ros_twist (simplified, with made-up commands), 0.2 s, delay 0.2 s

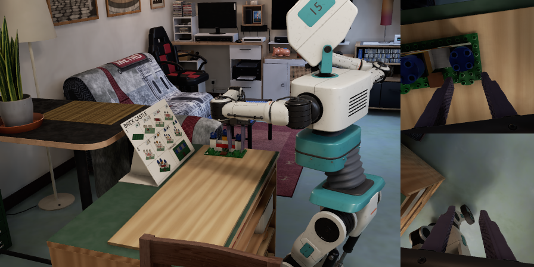R 280 -370 194, 0 0 -100, -63 -78 0, 44. L 492 4 63, -1 -1 -100, -93 -36 1, 50. Base. Camera -652 1535 803, 63 -70 -33, -76 -65 -4

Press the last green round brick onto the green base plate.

right_twist: {linear: {x: 0.000, y: 0.000, z: 0.000}, angular: {x: 0.00, y: 0.00, z: 0.00}}
right_gripper: {position: 0.044}
left_twist: {linear: {x: -0.128, y: 0.070, z: 0.174}, angular: {x: 0.00, y: 0.00, z: 0.00}}
left_gripper: {position: 0.050}
cmd_vel: {linear: {x: 0.000, y: 0.000}, angular: {z: 0.00}}
